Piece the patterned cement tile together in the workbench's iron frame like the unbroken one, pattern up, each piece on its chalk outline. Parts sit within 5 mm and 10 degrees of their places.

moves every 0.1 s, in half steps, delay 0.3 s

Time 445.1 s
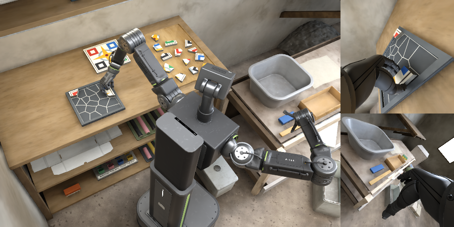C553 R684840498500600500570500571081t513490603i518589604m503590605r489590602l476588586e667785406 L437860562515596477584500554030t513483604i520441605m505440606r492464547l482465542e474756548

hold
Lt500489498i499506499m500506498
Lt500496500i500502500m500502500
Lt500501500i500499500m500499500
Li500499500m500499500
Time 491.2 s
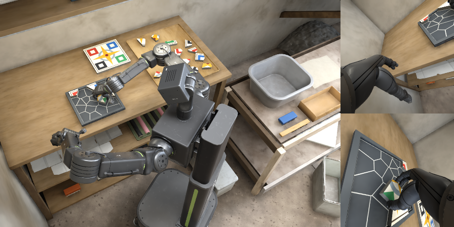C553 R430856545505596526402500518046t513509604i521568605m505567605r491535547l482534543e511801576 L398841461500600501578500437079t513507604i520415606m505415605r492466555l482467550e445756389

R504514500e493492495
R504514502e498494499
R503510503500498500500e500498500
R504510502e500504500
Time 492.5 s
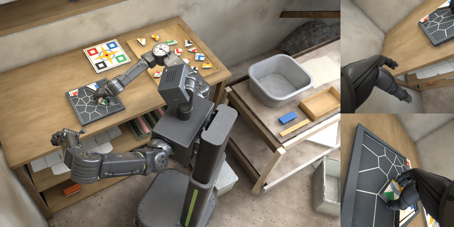C553 R431861545505597525402501519046t513509604i520568606m506567606r491536547l482535542e510800575 L398841461500600501578500437079t513507604i520415606m505415605r492466555l482467550e446757389

Rt501500500i501500500m500499500
Rt500499500i500501500m500501500
Rt500499500i500502500m500502500
Rt500498500i499502500m500502500
Rt500498500i500503500m500503500
Rt500492500i500508500m500509500r500500501l500499503
Rt500490500i500510500m500512500r500499505
Rt500492500r500499504l501498505
Rm500505499r500499506l500499503
hold
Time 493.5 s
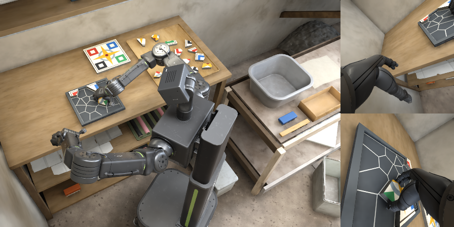C553 R431861545506597525402501519056t513505604i520573605m506572606r491536547l482535543e510800575 L398841461500600501578500437079t513507604i520415606m505415605r492466555l482467550e446757389

Rr500499504l500500501
Rr500500502l501500501
Rl501500501
Rl500500501
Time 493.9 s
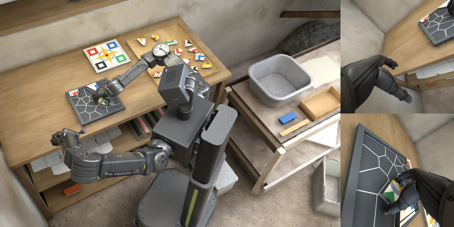C553 R431861545506597525402501519072t513496604i520581605m506582605r492534553l481533547e510800575 L398841461500600501578500437079t513507604i520415606m505415605r492466555l482467550e446757389

R502496501l500500502
R502490501
R502480501
R504472500
R507468503
R517466512
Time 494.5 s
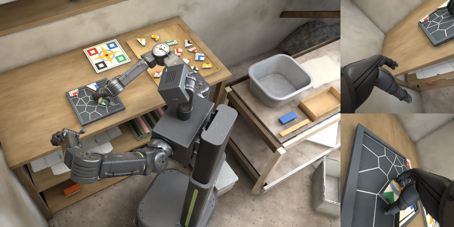C553 R431861545506597525402501519073t513496604i520581605m506582605r492534555l482533550e510800575 L398841461500600501578500437079t513507604i520415606m505415605r492466555l482467550e446757389

R530468522497500501500
R551474537497498501500
R572480555497496503500
R594486571495496502500e616494550
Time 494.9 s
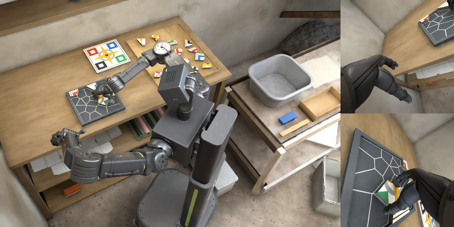C553 R432856546506597525402501519073t513496604i520581605m506582605r492534555l482533550e512797576 L398841461501600501578500437079t513507604i520415606m505415605r492466555l482467550e446757389

R608492583493496501500e639494547
R619496588494496499500
R623500590494496499500
R623500588494496499500
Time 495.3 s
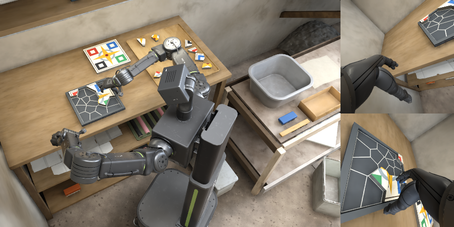C553 R443852555504597523402499518073t513496604i520581605m506582605r492534555l482533550e526796584 L398841461501600501578500437079t513507604i520415606m505415605r492466555l482467550e446757389

R623500588494496499500
R623500588494496499500
R624500586494496499500
R624498586494496499500e638514453
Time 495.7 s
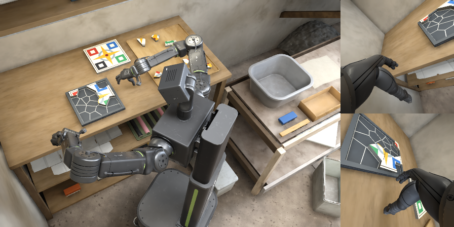C553 R464851571502598519401500515073t513496604i520581605m506582605r492534555l482533550e555796589 L398841461501600501577500437079t513507604i520415606m505415605r492466555l482467550e445756390

R625498584494496499500e625516443
R625498584494496499500e608518440
R626500582494494499500e593518440
R625500580494494499500
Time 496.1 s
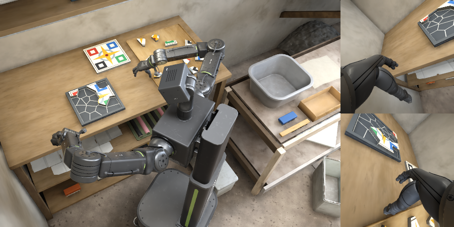C553 R486851587502599515401500512073t513496604i520581605m506582605r492534555l482533550e583798583 L398841461500600501577500437079t513507604i520415606m505415605r492466555l482467550e445757390

R625500578494494499500
R627498579494496499500
R627498579494496499500
R628498577494496499500e524516473
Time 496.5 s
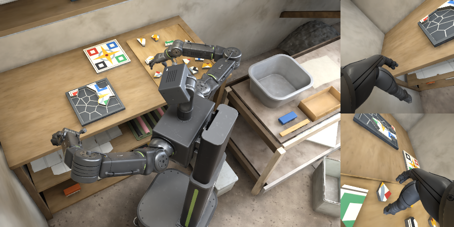C553 R509852602501599511400500509073t513496604i520581605m506582605r492534555l482533550e602802572 L398840461500600501578500437079t513507604i520415606m505415605r492466555l482467550e445757390

R628498577494494499500e513518484
R629502575494494499500
R629510575494494499500
R622516570
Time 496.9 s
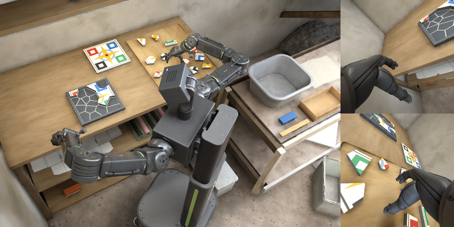C553 R532851617500600506400500506073t513496604i520581605m506582605r492534555l482533550e610804565 L398841461500600501578500437079t513507604i520415606m505415605r492466555l482467550e445757390

R612520563496496498500e477486527
R593520551497496497500e473480528
R570518539497496497500e471480527
R544512525
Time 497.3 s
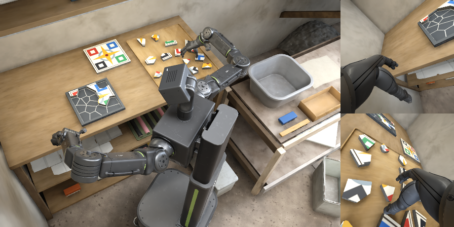C553 R555853631499600502400499503073t513496604i520581605m506582605r492534555l482533550e609806565 L398841461500600501578500437079t513507604i520415606m505415605r492466555l482467550e445757390

R521506511
hold
hold
hold
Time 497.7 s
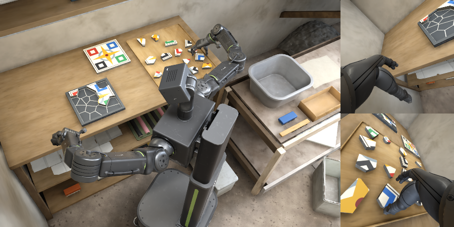C553 R569857639499600500400499501073t513496604i520581605m506582605r492534555l482533550e605803570 L398841461500600500577500437079t513507604i520415606m505415605r492466555l482467550e445757390

hold
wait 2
R500498496
hold
R500498496
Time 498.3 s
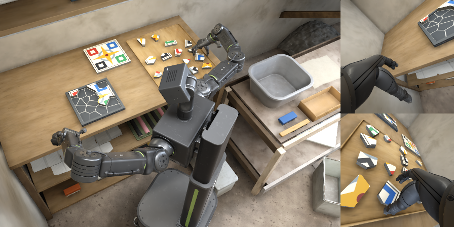C553 R570857639500600500400500501073t513496604i520581605m506582605r492534555l482533550e604803570 L398841461500600501578500437079t513507604i520415606m505415605r492466555l482467550e445757390

R499498497
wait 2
R501508498t500505500i500495500m500495500
R500518500
R500524500t500505500i500495500m500495500
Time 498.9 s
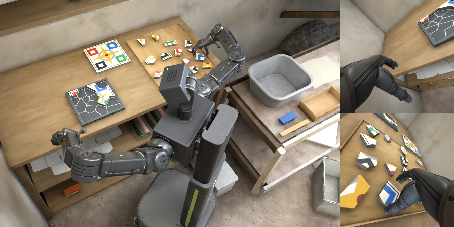C553 R570857639500600500400500501073t513496604i520581605m506582605r492534555l482533550e605803570 L398841461500600501578500437079t513507604i520415606m505415605r492466555l482467550e445757390

R501522498t500505500i500495500m500495500
R501516498t500505500i500495500m500495500
R501510498t500505500i500495500m500495500
R501504498t500505500i500495500m500495500
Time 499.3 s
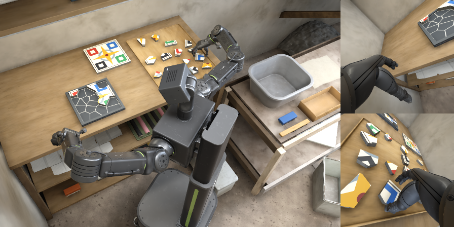C553 R569860639500600500400500501063t513501605i520576605m506577605r492534555l482533550e604803571 L398841461500600501578500437079t513507604i520415606m505415605r492466555l482467550e445757390

Rt499500500i501500500m500495500
Rt500499500m500495500
Rt500504500i500498500m500499500
Rt501512500i499495500m500498500r500500499l500500498
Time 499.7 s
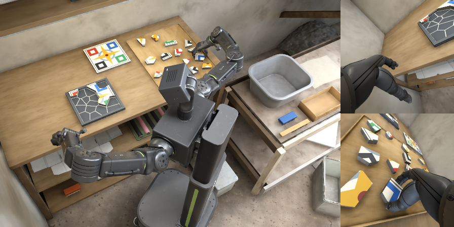C553 R569862639500600500400500501054t513505604i520572605m505572605r492534555l482533550e603803571 L398841461500600501578500437079t513507604i520415606m505415605r492466555l482467550e445757390

Rt501518499i499492500m500495499r500500497l501500498
Rm500494499
Rt501516499i499491500m500492499l501500498
Rr500500498
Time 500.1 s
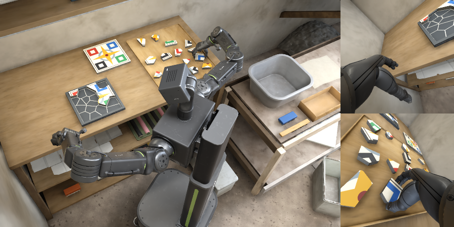C553 R569862639500600500400500501052t513505604i520571605m505570605r492534555l482533550e603803571 L398841461500600501578500437079t513507604i520415606m505415605r492466555l482467550e445757390

Rr500500498l500500498
Ri500492499r500500498l500500498
R501496498
R501486498r500500498l500501498
R502474496
R498464495
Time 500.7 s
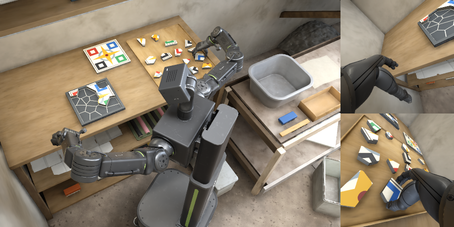C553 R569862639500600500400500501051t513507605i520571606m506570605r492534551l482533546e603803571 L398841461500600501578500437079t513507604i520415606m505415605r492466555l482467550e445757390

R492458492r500501498l500501499
R475458487500504500500
R457462479500508500500
R429470467500514500500
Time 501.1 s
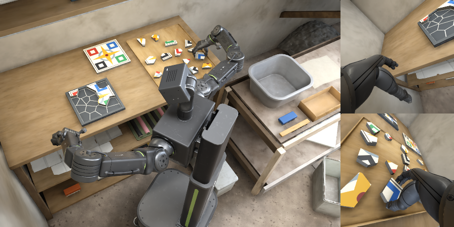C553 R570859639500600500400500501051t513507605i520571605m506570605r492534549l482534544e604803570 L398841462500600500578500437079t513507604i520415606m505415605r492466555l482467550e445757390

R406476455502518501500
R385486444501522503500
R372492438501524503500r500501499l500500499
R362496436499526502500
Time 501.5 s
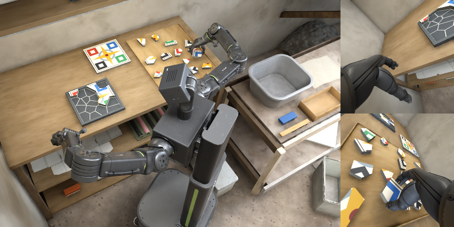C553 R562853636501600500400501506051t513507605i520571605m506570605r492535548l482535543e607802568 L398841462500600500578500437079t513507604i520415606m505415605r492466555l482467550e445757390

R360496436499526502500
R360498436499526502500
R361498434499526502500e459496539
R359498433501526503500
